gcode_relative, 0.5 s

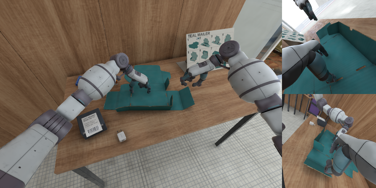R 743 -256 930, 1 14 -99, -5 99 14, 17, tips 24 32 133, 25 85 135, 9 54 92. L 781 31 829, 1 0 -100, -3 100 0, 60, tips 21 -3 153, 22 -113 155, 8 -55 93. Base. Head 2 48. Camera 191 3 1449, 67 3 -74, 4 -100 0

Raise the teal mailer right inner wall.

T1 G91 G1 X0.3 Y-14.5 Z-79.3 A4.9 B0.3 C0.1 S16.7
T2 G91 G1 X0.0 Y-1.5 Z-23.2 A0.3 B0.2 C0.0 S60.3
